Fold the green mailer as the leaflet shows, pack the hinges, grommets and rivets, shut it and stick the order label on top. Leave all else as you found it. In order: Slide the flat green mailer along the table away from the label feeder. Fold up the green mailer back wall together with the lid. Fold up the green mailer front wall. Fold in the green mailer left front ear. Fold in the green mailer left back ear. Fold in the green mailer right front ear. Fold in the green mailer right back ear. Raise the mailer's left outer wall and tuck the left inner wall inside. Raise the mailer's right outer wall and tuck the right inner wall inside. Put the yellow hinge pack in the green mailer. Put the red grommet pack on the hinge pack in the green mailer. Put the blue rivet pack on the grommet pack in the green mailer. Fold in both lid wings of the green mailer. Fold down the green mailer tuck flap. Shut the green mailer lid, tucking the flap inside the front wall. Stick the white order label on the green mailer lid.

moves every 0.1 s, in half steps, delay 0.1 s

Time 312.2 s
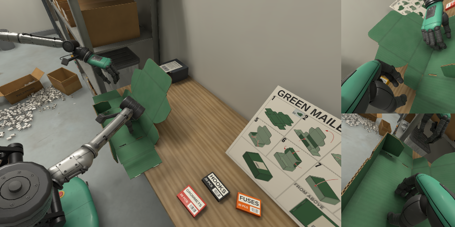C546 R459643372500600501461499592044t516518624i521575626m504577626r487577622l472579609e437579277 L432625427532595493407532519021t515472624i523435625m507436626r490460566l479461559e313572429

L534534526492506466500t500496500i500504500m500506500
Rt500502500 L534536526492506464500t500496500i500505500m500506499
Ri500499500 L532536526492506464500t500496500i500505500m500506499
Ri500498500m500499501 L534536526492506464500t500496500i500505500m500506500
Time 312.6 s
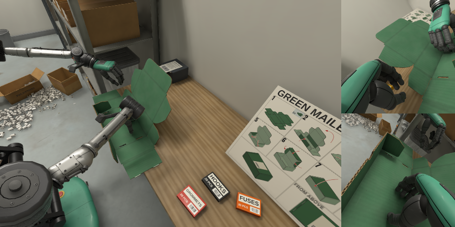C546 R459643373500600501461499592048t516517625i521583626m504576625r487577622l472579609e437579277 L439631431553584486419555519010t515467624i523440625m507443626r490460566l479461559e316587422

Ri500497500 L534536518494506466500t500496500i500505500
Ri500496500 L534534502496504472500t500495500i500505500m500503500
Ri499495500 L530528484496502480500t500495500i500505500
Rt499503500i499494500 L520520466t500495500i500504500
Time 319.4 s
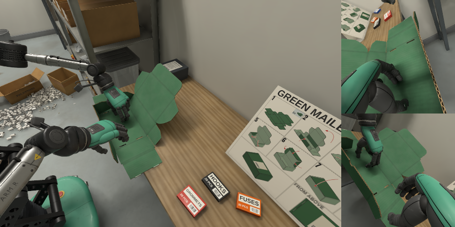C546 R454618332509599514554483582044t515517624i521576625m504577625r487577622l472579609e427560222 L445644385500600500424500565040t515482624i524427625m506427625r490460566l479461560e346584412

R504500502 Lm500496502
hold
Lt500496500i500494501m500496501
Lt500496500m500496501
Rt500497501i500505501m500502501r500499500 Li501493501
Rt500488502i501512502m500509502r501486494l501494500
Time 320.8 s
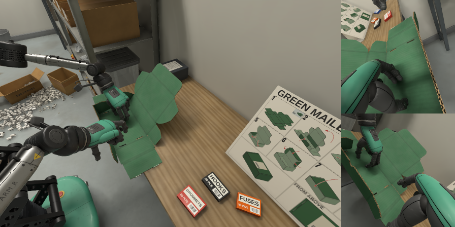C546 R454618332510598514554483582096t515488623i523604625m506606625r490540569l479538563e427560222 L445644385501600500424500565040t515481624i524427625m506425625r490460566l479461560e346584412

R480530484514504490500t500513501i500490500m500488500
R470542476520506486500t500515501i500492499m500488500l500500499 Li501491501
R466546474522508484500t500513500i500491499m500488500 Lm500498501
R462550474524506484500t500512500i500489500m500488500
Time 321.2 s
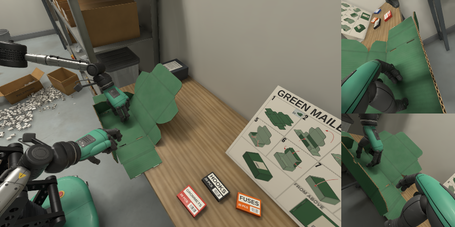C546 R449624329518595525555469577074t515503625i523592625m506592625r490540566l479539560e423560217 L445644385501600500424500565040t515480624i524427625m506425625r490460566l479461560e346584412

R464552474524506482500t500506500i500489500m500489500
R468556478524506484500t500505500i500495500m500495500
R482568492518504488500t500501500i501500500m500499500
R502576506512502494500t500510499i500496500m500497499r500500498l500500499e502554520 Li500490502
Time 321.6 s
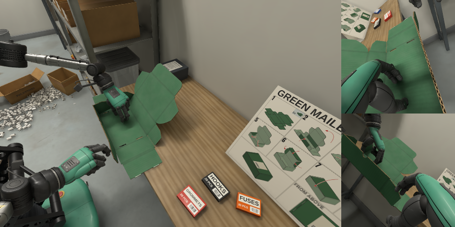C546 R442635324531587539554451568054t515512624i523581625m506581625r490540566l479539560e419562214 L445644385501600500424500565040t515480624i524427625m506425625r490460566l479461560e346584412

R526558516506500502500t500501500i500498500m500498500r500499500l501500500
R542530522504500510500t500506500i500496500m500496500r500500499 Li500490501
R548508527504500520500t500498500i500501500m500500501r500500501
R548496531504502526500i500501500 Lt500499500
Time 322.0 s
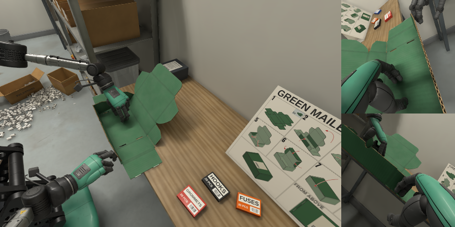C546 R447646327528586543556449566046t515517624i524578625m506577625r490540565l479539560e420571218 L445644385501600500424501565038t515479624i524427626m506425625r490460566l479461560e346585412

R540490532502504532500i500501500m500503500 Li501489501m500499501
R530486532498506536500m500503500
R522482534490508536500 Lt500500499m500500501
R514480538484512532500m500501500 Lt500501500i501488501
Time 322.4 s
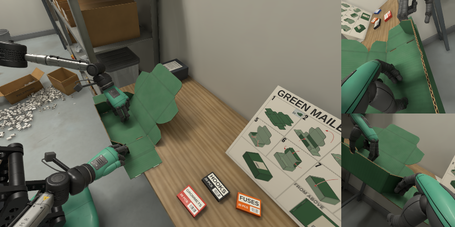C546 R453642334506591541570466563049t515515624i523577625m506580625r490540566l479539560e425570223 L445644385501600500424501565039t515479624i524427625m506425625r490460566l479461560e346585412

R504480538478514528500m500499500
R498480536472514524500i501503500m500499500e539490550
R492480538468514518500
R488482540466516512500i501503500 Li501487501
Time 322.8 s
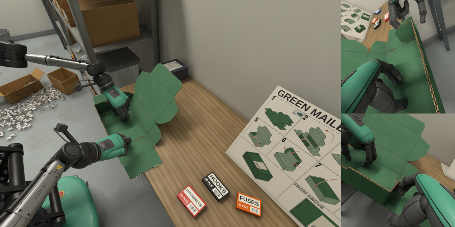C546 R453638340495596527579487560049t515515624i523578625m506579625r490540566l479539560e430569230 L445644385501600500424501565038t515480624i524427625m506425625r490460566l479461560e346585412

R484484536468516508500 Lt500501500
R480484534472512506500 Lt500502500i501486501
R474488532478506504500
R472492528484502502500 Lt500502501
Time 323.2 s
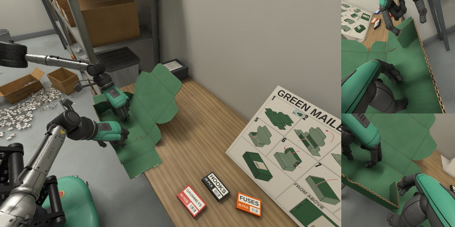C546 R448634347491599507585504553050t515515624i524580625m506579625r490540566l479539560e437571244 L445644385501600500424501565038t515480624i524427625m506425625r490460566l479461560e346585413

R484498516 Li501485501
hold
Ri500499500 Lt500503501
Lm500500501
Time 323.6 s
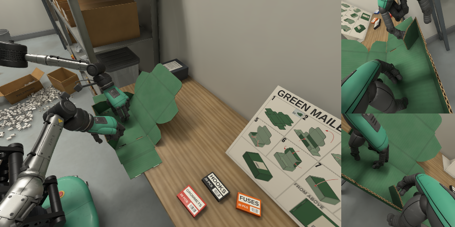C546 R444633349491600502585507552050t515515624i524581625m506579625r490540566l479539560e439572251 L445644385501600500424501565039t515479624i524425625m506425625r490460566l479461560e346585413

hold
Ri500498500
R504504502 Lt500504500i500489501
R504506502
Li500490501
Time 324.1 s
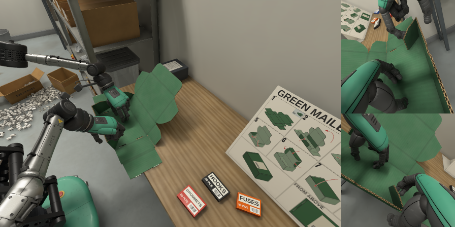C546 R445634349491600502585507552050t515515624i524580625m506579625r490540566l479539560e438572251 L445644385501600500424501565040t515480625i524424626m506426625r490460566l479461560e346585412

hold
Ri500499501 Li500490501
Lt500504500i501491501
Rt500505500m500495500
R502504506i500500499
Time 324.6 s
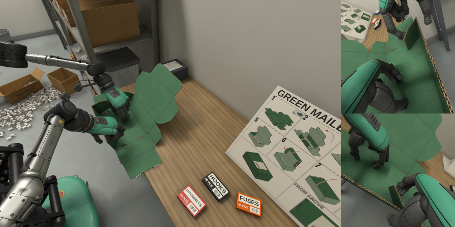C546 R445634349491600502585507552048t515516624i524579626m506578625r490540566l479539560e438572251 L445644385501600499424501565041t515481624i524424626m506426626r490460566l479461560e346585412

R500506508498500498500m500495500 Li500491500
R500506508498500496500t500504500m500495500 Lm500498500
R502506506498500496500m500495500 Li500492500
R502506506t500503500m500495500 Lt500501500i500496500m500499500
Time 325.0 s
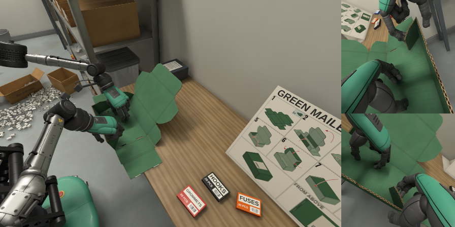C546 R444635351493600501585505552039t516521624i524580625m506571625r490540566l479539560e439573252 L445644385501600500424501565042t515481624i524424625m506426625r490460566l479461560e346585412

R500504506498500498500t499503500m500495500 Lt500495500i500502500m500503500r500499499l500500499
R500504508t499503500m500495500 Lt501488499i499506500m500506499r500500497l501500497
R500504508498500496500t500503500m500495500 Lt501481496i499510499m500509498
R500506508t500503500m500495500 Lr500500497l501499497
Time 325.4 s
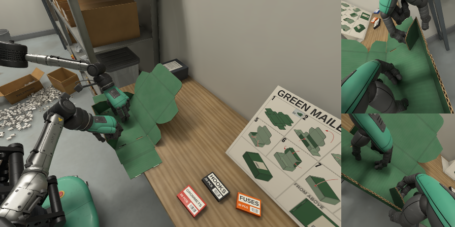C546 R444635351494600501585505552034t515524624i524580625m506566625r490540566l479539560e439574254 L445644385500600500424500565038t515480624i524424625m506430624r490460564l479461558e346585412

R500506506498500498500t500503500m500501500 Lt501491498i500508499m500501499r500500497l501500497
R500506506500500498500t500503500m500502500 Lt499514503i500499501m500492502r500500502l500500502
R500504508500500496500t500503500 Li500497502r500500502l500500503
R500504508498500496500t500499500m500499500 Li500497502m500494502
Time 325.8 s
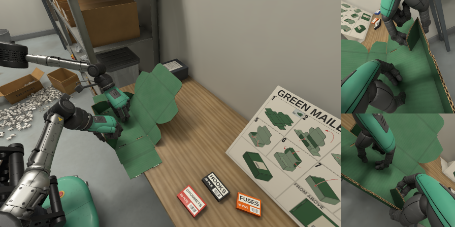C546 R444636352497600500585502552031t515527624i524580625m506566625r490540566l479539560e439575256 L446644385501600499424501565029t515471623i523427624m506429624r490460563l479461558e346585412

R500504508t501509498i499495500m500493498r500500498l500500498 Lt499512502m500496501r500500502l500500502
Rt502514496i499492499m500492497r500500497 Lt500511502m500497501
Rl500500497 Lt500511502i501498502m500497501
Rt502511497i500495499m500494498r500500497 Lt500512502r500500501
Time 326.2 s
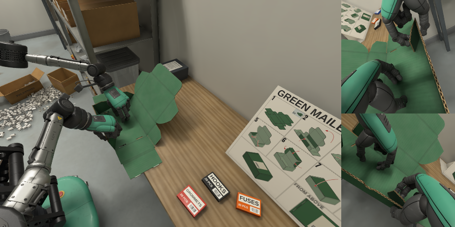C546 R443637353498600499585502552019t515533623i523574625m506561624r490540564l479539558e439575257 L446644385501600499424501565035t515476624i524426625m506426625r490460565l479461559e346585412

Rt501507499i500497500m500494499r500500497l501500497
Rr500500497 Lt499509501i500497501
Rt501506499i500498500m500495499r500500497l500500498 Lt499509500m500501500
Rt501507498i500497500m500495499r500500497l500500498 Lt499508500i500497500
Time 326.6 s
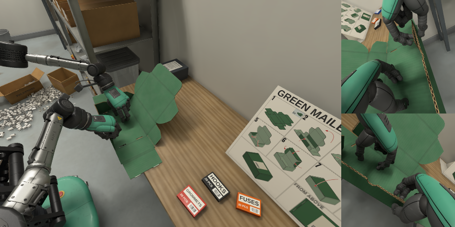C546 R443636353498600499585502552011t515538622i523570624m506557624r491540560l479539555e439575257 L446643385501600500424501565042t515482625i524427626m506425626r490460566l479461560e346585412

Ri500497500m499494498l500500498
Rt501508498i500497500r500501498l500501498 Lt499503500i500496500
Rm499494498
Ri500498500m500493498l500501499 Lt499502500m500501500
Rt502509498r499501499l500501499 Lt500501500
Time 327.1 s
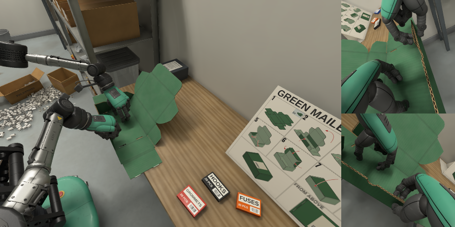C546 R443636353498600499585502552008t515538623i523565624m506556625r490541557l478541552e439575257 L446644385501600500424500565044t515484625i524426625m506425625r490460566l479461560e346585412

Rt502509497i500498500m500492497 Lm500502500
Lt499500500
R502502502500500498500t501504499m500496499 Lt500499500
R502498502502500496500t500499500i500501500m499500500r501500500 Lt500498500
R504498502504500494500i500503500m500501500 Lm500503500
R506498504506500492500t500498499m500502499 Lt500497500
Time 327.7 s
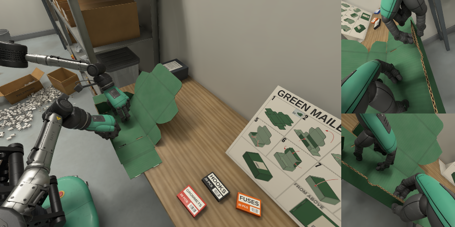C546 R443636353500600500585500552009t515537624i523564624m506557626r490541557l478541551e439575256 L445644385501600500424501565044t515484624i524426625m506425625r490460566l479461560e346585412

R506498504504500492500t500499499i500504500m500502499
R506498504504500494500t500498499i500504500m500503499 Lt500496500
R506496504506500492500t500493501i500506501m500510500r499499502l501498502e500496498
R506494504508500488500t500492501i500504501m500511500r499499506l500498505 Lt500496500
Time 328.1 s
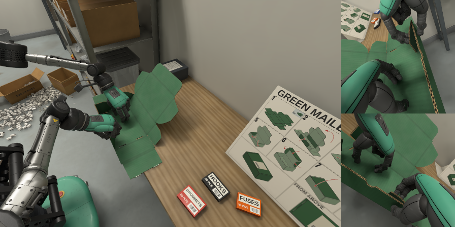C546 R444635354506600503585494552017t514533623i523569624m506560625r491541557l478541551e438576256 L445644385501600500424501565043t515483624i524425625m506427625r490460566l479461560e346585412

R502492502510500484500t501492501i501502501m500508500 Lt500495500
R498490498512500478500t501494500m500501500
R496484498516500472500t501498500r500500502l500500502 Li501499501
R496480498520500470500t500501500i500495500r500500504l501500503 Lt500495499m500500501
